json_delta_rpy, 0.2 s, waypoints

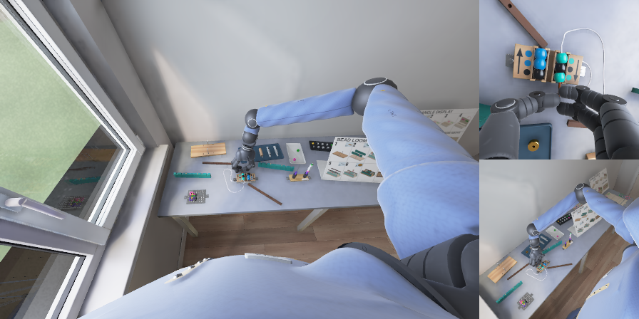R 676 -69 26, -12 17 -98, -5 98 17, 0, tips 0 -10 158, 15 8 160, -15 7 160. Camera 132 -12 845, 61 -5 -79, -9 -100 0

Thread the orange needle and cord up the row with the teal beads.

{"arm": {"position": {"x": 2.7, "y": -1.6, "z": 1.1}, "rotation": {"roll": -0.1, "pitch": -1.7, "yaw": -1.5}, "thumb": {"thumb_x": 0.0, "thumb_y": 4.5, "thumb_z": -2.8}, "index": {"index_x": 0.0, "index_y": -3.1, "index_z": -1.6}, "middle": {"middle_x": 0.0, "middle_y": -2.0, "middle_z": -1.3}}}
